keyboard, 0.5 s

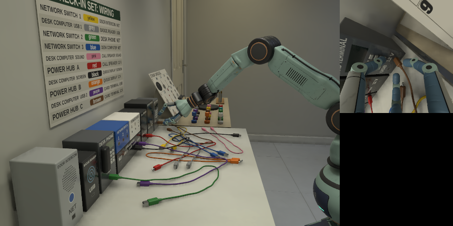R -30 335 1339, -83 54 12, 53 84 -8, 41, tips 0 -35 149, 22 13 146, -22 12 146. Base. Camera 381, 0 22 98, 100 1 0

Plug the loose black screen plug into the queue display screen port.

> d25 r23 s24 i8 q14 l2 x6 thumb 0 10 -2
